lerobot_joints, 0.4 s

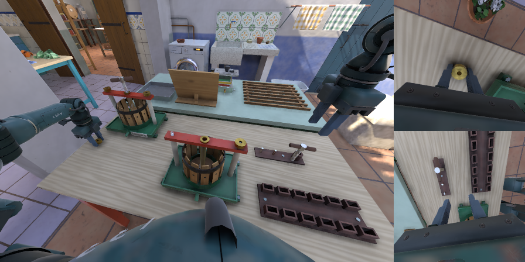R joints 126 58 -113 104 -71 94 -48, 432 -297 270, 0 -1 -100, -100 0 0, 44. L joints 73 56 -89 42 -88 76 -104, 502 569 13, -2 1 -100, 100 0 -2, 32. Torso joints 336. Base. Head 7 43. Camera 111 10 509, 73 9 -68, 12 -99 0
{"right_j1.pos": 126.4, "right_j2.pos": 57.9, "right_j3.pos": -113.2, "right_j4.pos": 103.6, "right_j5.pos": -70.6, "right_j6.pos": 94.4, "right_j7.pos": -47.5, "right_grip.pos": 40, "left_j1.pos": 73.4, "left_j2.pos": 56.3, "left_j3.pos": -88.6, "left_j4.pos": 42.4, "left_j5.pos": -87.8, "left_j6.pos": 75.9, "left_j7.pos": -104.3, "left_grip.pos": 29, "t1.pos": 335.7, "forward.pos": 0.0, "left.pos": 0.0, "turn_left.pos": 0.0, "pan.pos": 7.1, "tilt.pos": 42.9}

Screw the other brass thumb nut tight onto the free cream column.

{"right_j1.pos": 126.4, "right_j2.pos": 58.1, "right_j3.pos": -113.2, "right_j4.pos": 103.6, "right_j5.pos": -70.6, "right_j6.pos": 94.5, "right_j7.pos": -47.6, "right_grip.pos": 40, "left_j1.pos": 75.6, "left_j2.pos": 58.3, "left_j3.pos": -88.7, "left_j4.pos": 46.0, "left_j5.pos": -88.6, "left_j6.pos": 77.9, "left_j7.pos": -101.3, "left_grip.pos": 0, "t1.pos": 335.6, "forward.pos": 0.0, "left.pos": 0.0, "turn_left.pos": 0.0, "pan.pos": 7.1, "tilt.pos": 42.9}
